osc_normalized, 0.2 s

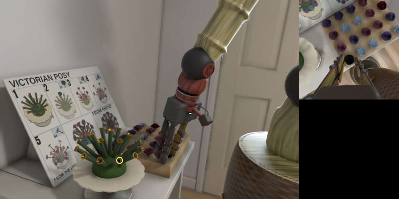R 380 -6 70, 20 -17 -96, -67 -74 0, 34. Base. Camera 368 641 390, 11 -96 -25, -99 -14 7

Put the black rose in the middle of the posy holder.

[0.001, 0.000, 0.079, 0.000, 0.000, 0.000, 0.54, 0.000, 0.000, 0.000]
